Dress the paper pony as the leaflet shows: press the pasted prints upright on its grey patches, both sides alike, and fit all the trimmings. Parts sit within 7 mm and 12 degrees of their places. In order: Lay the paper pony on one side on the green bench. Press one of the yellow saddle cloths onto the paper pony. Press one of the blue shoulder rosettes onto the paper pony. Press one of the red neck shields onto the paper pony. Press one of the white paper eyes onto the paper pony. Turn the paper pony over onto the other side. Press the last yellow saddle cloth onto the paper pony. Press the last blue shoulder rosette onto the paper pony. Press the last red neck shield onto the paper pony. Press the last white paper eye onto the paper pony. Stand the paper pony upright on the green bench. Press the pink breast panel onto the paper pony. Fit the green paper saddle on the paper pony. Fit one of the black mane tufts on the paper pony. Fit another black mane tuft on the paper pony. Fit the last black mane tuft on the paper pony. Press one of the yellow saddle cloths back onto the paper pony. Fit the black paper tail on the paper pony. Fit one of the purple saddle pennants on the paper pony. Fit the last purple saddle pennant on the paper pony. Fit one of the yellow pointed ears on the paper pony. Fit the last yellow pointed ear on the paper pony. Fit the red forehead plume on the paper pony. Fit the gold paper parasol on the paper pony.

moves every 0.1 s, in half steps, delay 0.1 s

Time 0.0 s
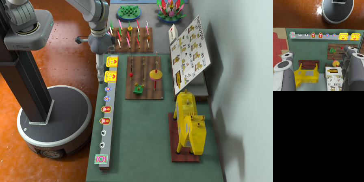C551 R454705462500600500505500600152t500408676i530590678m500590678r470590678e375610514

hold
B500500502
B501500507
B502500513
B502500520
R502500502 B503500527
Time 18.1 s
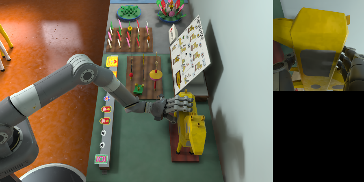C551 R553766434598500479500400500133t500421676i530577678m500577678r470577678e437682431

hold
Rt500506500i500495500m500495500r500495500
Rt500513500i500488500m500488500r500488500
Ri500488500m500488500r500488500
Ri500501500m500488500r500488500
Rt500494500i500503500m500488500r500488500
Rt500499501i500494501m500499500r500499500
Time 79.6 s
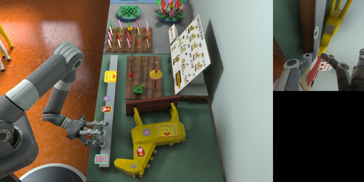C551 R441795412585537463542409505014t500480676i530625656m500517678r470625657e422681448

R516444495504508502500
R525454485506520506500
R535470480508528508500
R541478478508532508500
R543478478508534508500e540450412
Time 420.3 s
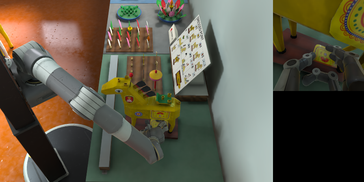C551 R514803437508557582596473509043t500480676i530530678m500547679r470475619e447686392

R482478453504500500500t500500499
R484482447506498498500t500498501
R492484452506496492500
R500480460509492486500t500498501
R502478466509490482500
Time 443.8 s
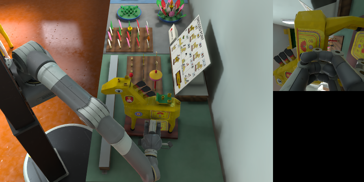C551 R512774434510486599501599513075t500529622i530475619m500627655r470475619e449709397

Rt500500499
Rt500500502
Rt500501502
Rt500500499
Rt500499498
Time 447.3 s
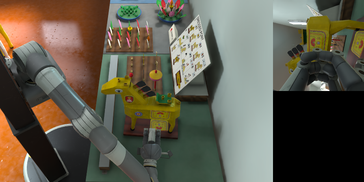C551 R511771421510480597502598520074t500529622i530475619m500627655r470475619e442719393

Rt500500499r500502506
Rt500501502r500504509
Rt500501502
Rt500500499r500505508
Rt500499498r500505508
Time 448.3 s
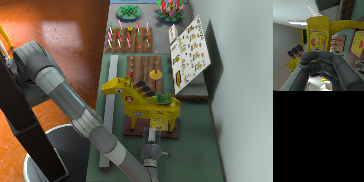C551 R511771421510480597502598520074t500529622i530475619m500627655r470486640e442719393

Rt500500499r500507507
Rt500500502r500508507
Rt500501502r500508507
Rt500500499r500495500
Rt500499498r500502504
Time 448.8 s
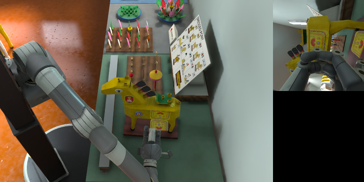C551 R511771421510480597502598520074t500529622i530475619m500627655r470497651e442719393

Rt500500499r500509506
Rt500500502r500509507
Rt500501502r500509506
Rt500500499r500509506
Rt500499498r500510506
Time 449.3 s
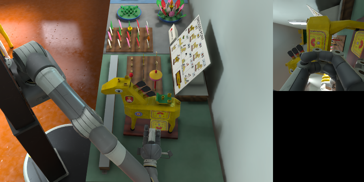C551 R511771421510480597502598520074t500529622i530475619m500627655r470504658e442719393

Rt500499499r500510505
Rt500500502r500510505
Rt500501502r500511505
Rt500500499r500511504
Rr500511504
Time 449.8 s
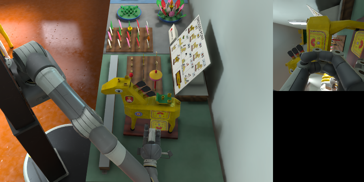C551 R511771421510480597502598520074t500529622i530475619m500627655r470520666e442719393

Rt500500499r500511503
Rt500500502r500495502
Rt500501502r500512503
Rt500500499
Rt500499498r500512503
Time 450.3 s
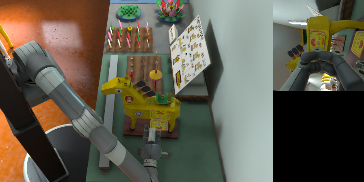C551 R511771421510480597502598520074t500529622i530475619m500627655r470531671e442719393

Rt500500499r500512502
Rt500500502r500512501
Rt500501502r500512501
Rt500500499r500512501
Rt500499498r500512500
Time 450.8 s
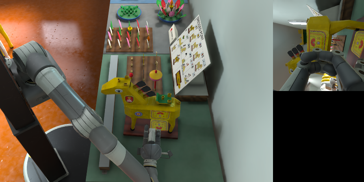C551 R511771421510480597502598520074t500529622i530475619m500627655r470550674e442719393

Rt500500499r500513500
Rt500500502r500513499
Rt500501502r500513499
Rt500500499r500513498
Rt500499498r500496503
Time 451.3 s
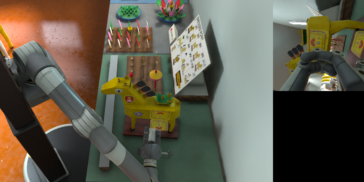C551 R511771421510480597502598520074t500530622i530475619m500627655r470569674e442719393

Rt500499499r500495503
Rt500500502r500502501
Rt500501502r500513498
Rt500500499
Rt500499498r500513497
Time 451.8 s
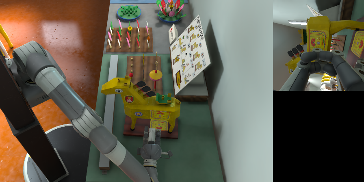C551 R511771421510480597502598520074t500529622i530475619m500627655r470576675e442719393

Rt500500499r500512497
Rt500501502r500510497
Rt500501502r500508498
Rt500500499r500506499
Rt500499502
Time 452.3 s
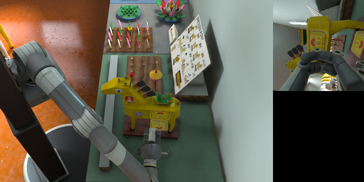C551 R511771421510480597502598520071t500532624i530475619m500627655r470591671e442719393

Rt500500505r500504499
Rt500502503r500505499
R500500502t500502503
R500502508t500501504r500504499
R501504514502500498500r500504499
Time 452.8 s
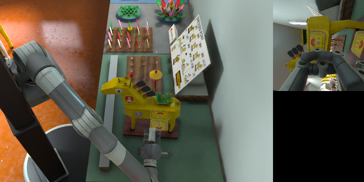C551 R511771421510480597502598520072t500532627i530475619m500627655r470599670e442719393

R501504516t500500505r500504499
R501504516t500500505r500504499
R501502516t500500505r500504499
R501504516t500500504r500504499
R501504516502500500500r500504498
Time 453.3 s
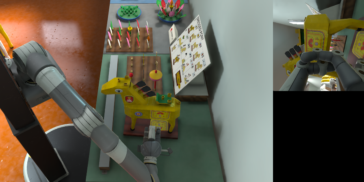C551 R511772426510479597502598521072t500532635i530475619m500627655r470605668e443719393

R501504514r500505498
R502502508r500505498
Rr500504498
Rr500504498
Rr500504498
Rr500504498
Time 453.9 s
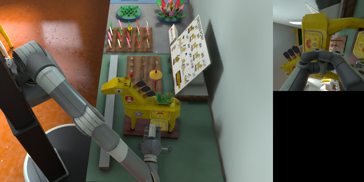C551 R511773428510478597502597522072t500532637i530475619m500627655r470613664e444719394

Rr500504498
Rr500504497
Rr500504497
Rt500500499m500501499r500505496
R500502502r500504498
R500504504r500503498
R500504506r500504497
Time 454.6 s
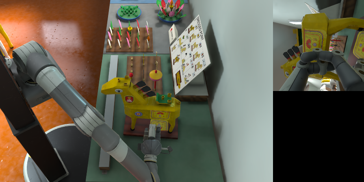C551 R511773428510478597502597522072t500532636i530475619m500627655r470623658e444719394

R502504504r500502498
Rr500505495
R500500502r500502498
hold
hold
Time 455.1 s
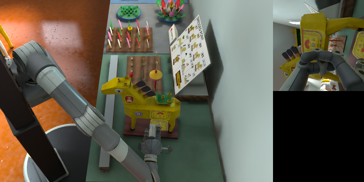C551 R512774429510478597502597522072t500532636i530475619m500627655r470627655e444719395

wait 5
R500504500
R500506502
hold
Rm500503497
Rm500505495
hold
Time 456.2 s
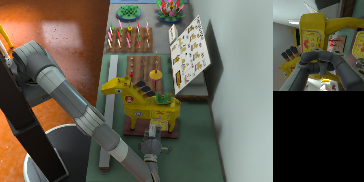C551 R512775429510478597502598522072t500532636i530475619m500627655r470627655e444720395

hold
R500502504m500504496
R500502506
R500502508
R502504510
R501504512
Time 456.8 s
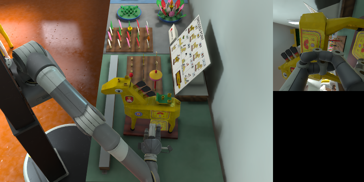C551 R512775430510478597502598522072t500532636i530475619m500627655r470627655e444719395

R499504512m500503496
hold
Rm500502498
Rm500503497
Rm500501500
Rm500500501
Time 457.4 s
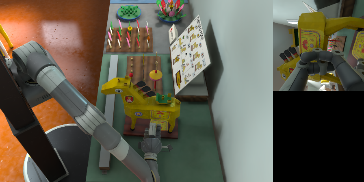C551 R512775431510479597502598521071t500532636i530475619m500627655r470626655e445718395

Rm500497503
Rm500498502
R498502506m500501499
R498500508504500498500m500505495r500502498
R496502510r500503497
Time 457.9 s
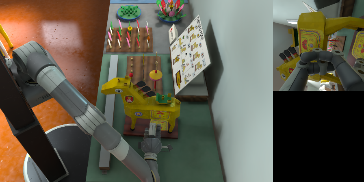C551 R512775431510479597503598521070t500532636i530475619m500625656r470625656e445718395

Rm500505495
Rm500505495
R500500500500500500500
hold
Rm500504496
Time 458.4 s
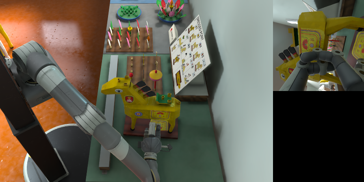C551 R512775431510480598503598520072t500532636i530475619m500627655r470627655e445717395

Rr500501499
R500502502
R498504504502500500500
R496508508504500498500
R493512514506500498500
R491514516506500500500r500500499
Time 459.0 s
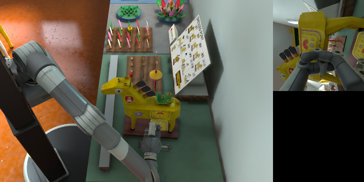C551 R512775431510479597504598521072t500532636i530475619m500627655r470627655e444717395

R491514518506498500500
R489512520508498500500m500500499r500501499
R489512520m500504496r500497503
R491510520m500504496r500495505
R493508516m500505495r500495505
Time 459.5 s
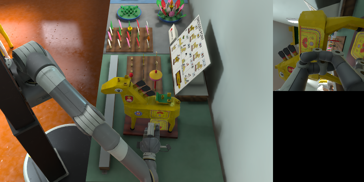C551 R510776432510479597506598520069t500532636i530475619m500624657r470623658e444717394

Rm500507493r500501500
Rm500509491r500505496
Rm500508492r500506495
Rr500505495
hold
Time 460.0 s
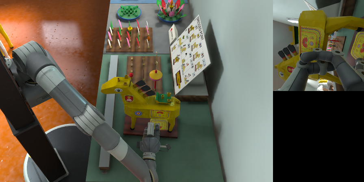C551 R510776432510480597506598520069t500532636i530475619m500624657r470623659e444716394

R500500502500500500500m500503497r500505495
Rm500500501
Rm500497504r500505495
Rm500495505r500505495
R500502500m500499501r500505495
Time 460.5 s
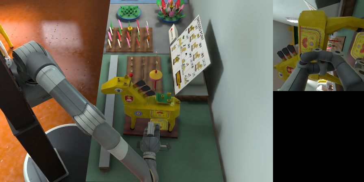C551 R511776432510481598507598519069t500532636i530475619m500624658r470622659e444715394

R498502504504500502500m500502498r500505495
R494506510510498504500m500505495
R493508514512498505500
Rr500505495
Rr500505495
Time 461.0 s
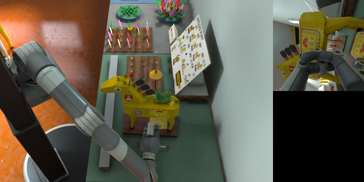C551 R510776432510477597506597523068t500532636i530475619m500624658r470622659e444718394

R496506508m500506494
hold
R495506512m500508492
R491506520506498504500
R489506528
R487508531506498504500r500505495
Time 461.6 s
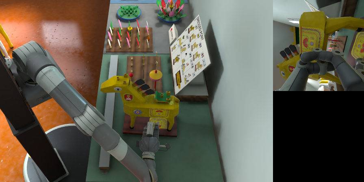C551 R510776433510477597506597522069t500532636i530475619m500624657r470622659e444717394

R487508531m500506494
R487508531m500505496
R486508533m500503498
R486508533m500501499
R486506533m500505495
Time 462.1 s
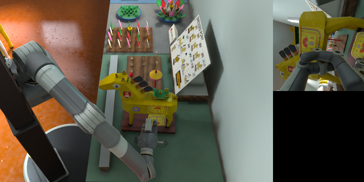C551 R508776438510478597506598521068t500532636i530475619m500624658r470622659e445712394

R487506531m500506494r500505495
R489506526m500505495r500505495
Rm500505495
hold
hold
R500500502500500500500m500505495
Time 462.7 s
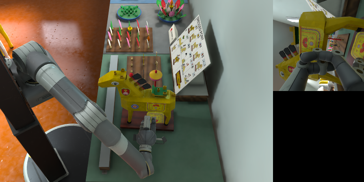C551 R506776442510478597506597522068t500532636i530475619m500623659r470622660e446710394

hold
Rm500505495r500505495
Rm500505495r500505495
hold
hold
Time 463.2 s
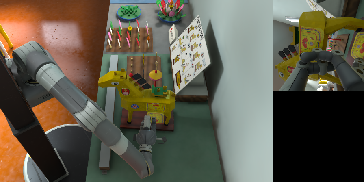C551 R506776442510479597507598521068t500532636i530475619m500623659r470622660e446710394

R498502504504498502500
R494504510506498504500
R493506512506498504500m500505495r500505495
R494506510506498504500
R496504508m500505495
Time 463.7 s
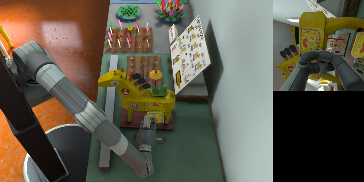C551 R506776442510477597506597522068t500532636i530475619m500623659r470622660e446710394

hold
hold
R495504514
R491504524
R488504534
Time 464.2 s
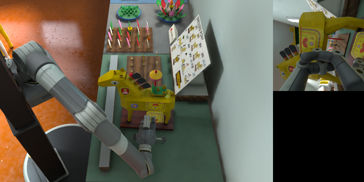C551 R506776443510477597506597522068t500532636i530475619m500623659r470622660e446710394

R490504534
R490504534
R491504532m500505495r500505495
R491504532
R491502532
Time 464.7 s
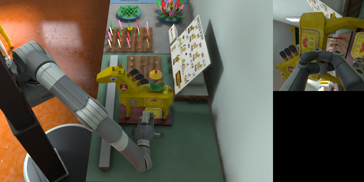C551 R504776450510477597505597522067t500532636i530475619m500622659r470621660e448707395

R491502532m500505495r500505495
R490502534
R491502532
R493502530m500505495
R493502522
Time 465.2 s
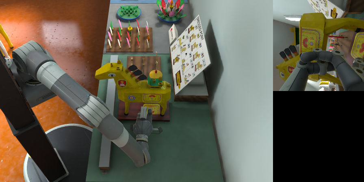C551 R502776457510477597505597523067t500532636i530475619m500622659r470622660e449705396

hold
hold
hold
R500502510
R499502516
R499502520
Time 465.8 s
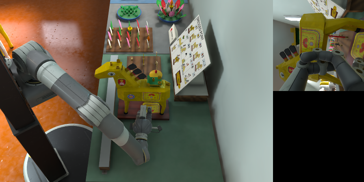C551 R502776459510477597505597522067t500532636i530475619m500622659r470622660e450704397

R499502522
R499502520
R499504520
hold
hold
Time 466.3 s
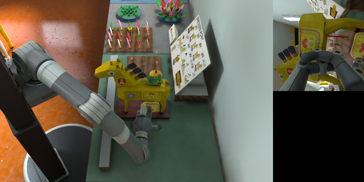C551 R502776461510479597504598520067t500532636i530475619m500622659r470622660e451702398

R497504516
Rm500505495
hold
hold
R499498514
R499494514
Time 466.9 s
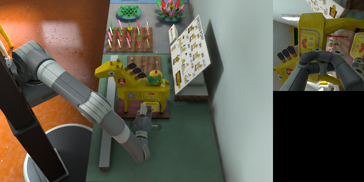C551 R502776461510480597504598520067t500532636i530475619m500622659r470621660e451701398

R501490514m500505495
R502488510m500505495
Rm500505495
Rm500505495
R500498506m500505495
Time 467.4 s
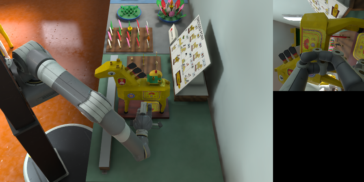C551 R502774462510478597504598521074t500532636i530475619m500629652r470622660e452700398

Rm500503497
hold
Rm500501499
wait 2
R502502506506498500500
R502504506508496500500
Rm500500499
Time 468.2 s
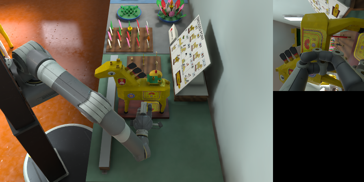C551 R502774462509477597504597522076t500532636i530475619m500631651r470622660e452701398

R500504508508498500500m500500499
R500502508508498500500m500498502
R500502510508496500500m500493506
R502500510510496500500m500493507
R500502510m500493507
